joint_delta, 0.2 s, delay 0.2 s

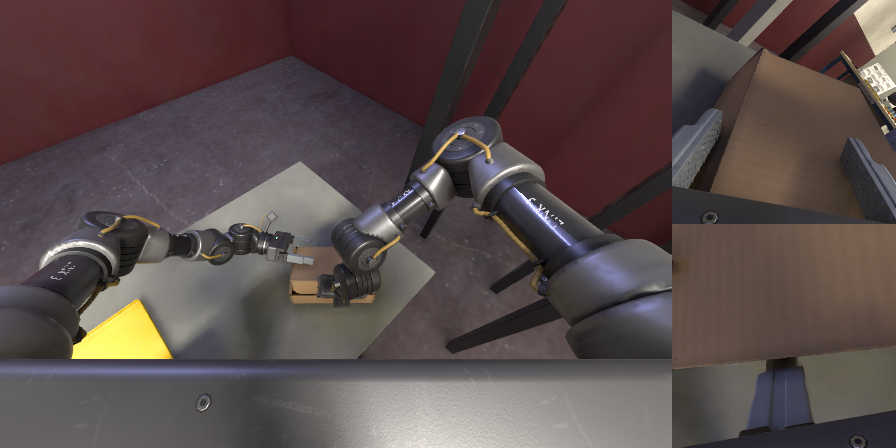R joints 80 -2 -125 116 -52 -38 20, 342 9 104, 18 24 -95, 3 -97 -23, 0. L joints 56 29 -121 67 24 50 -85, 469 74 98, -12 -98 -17, -83 0 56, 90. Torso joints 880. Base. Head 0 56. Camera 121 0 764, 56 0 -83, 0 -100 0

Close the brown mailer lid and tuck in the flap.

R507492488562471463571500 L510495450510551459423499 B500500500
